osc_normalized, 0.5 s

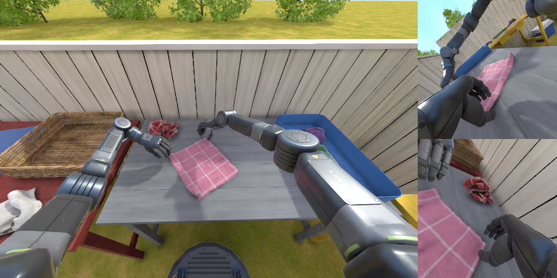R 663 24 828, 7 7 -99, 66 75 10, 36, tips 15 21 124, 21 73 126, 4 73 125, -12 73 121, -28 75 109. L 524 231 829, -6 -34 -94, 16 92 -35, 30, tips 15 -24 124, 21 -69 125, 4 -70 125, -13 -70 122, -28 -71 109. Base. Head 0 43. Camera 98 2 1383, 70 0 -71, 0 -100 0

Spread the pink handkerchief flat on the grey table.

[-0.109, -0.097, 0.049, -0.028, 0.028, -0.106, 0.23, 0.000, 0.000, 0.000, 0.000, 0.000, 0.000, 0.000, 0.000, 0.000, 0.000, 0.000, 0.000, 0.000, 0.000, 0.000, -0.100, -0.125, 0.043, 0.230, -0.017, 0.332, 0.37, 0.000, 0.000, 0.000, 0.000, 0.000, 0.000, 0.000, 0.000, 0.000, 0.000, 0.000, 0.000, 0.000, 0.000, 0.000, 0.000, 0.000, 0.000, 0.000, 0.000]
